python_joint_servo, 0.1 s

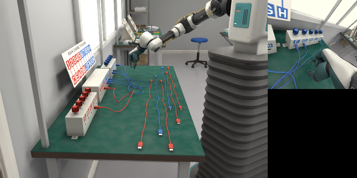R joints -22 68 103 23 -75 111, 345 -600 90, 12 0 -99, 10 -100 1, 9, tips 15 29 124, 15 64 125, 7 44 74, -10 40 66, -21 39 60. Torso joints 387. Base. Camera 1033 802 507, -42 -84 -35, -89 45 -1
arm.servo_j([-0.392, 1.179, 1.802, 0.404, -1.310, 1.942])
arm.gripper.move(0.009)
arm.move_thumb(0.015, 0.029, 0.124)
arm.move_index(0.015, 0.064, 0.125)
arm.move_middle(0.007, 0.044, 0.074)
arm.move_ring(-0.010, 0.040, 0.066)
arm.move_little(-0.021, 0.039, 0.060)
torso.move(0.387)
base.move(0.000, 0.000, 0.000)

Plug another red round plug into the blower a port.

arm.servo_j([-0.423, 1.191, 1.863, 0.408, -1.343, 1.821])
